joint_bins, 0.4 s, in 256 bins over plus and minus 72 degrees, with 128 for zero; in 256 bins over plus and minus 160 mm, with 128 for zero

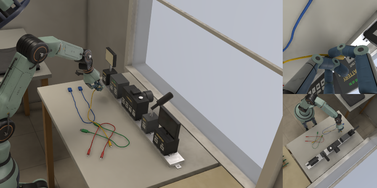R joints -33 13 96 -22 39 33, 511 271 50, 37 9 -92, 90 20 38, 14, tips 0 28 102, 8 0 128, -9 1 129. Torso joints 64. Base. Camera 25 -1316 1071, 37 77 -53, 92 -38 10

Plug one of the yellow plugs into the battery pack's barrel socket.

129 135 122 124 127 137 0 128 128 128 128 128 128 128 128 128 128 128 128 128
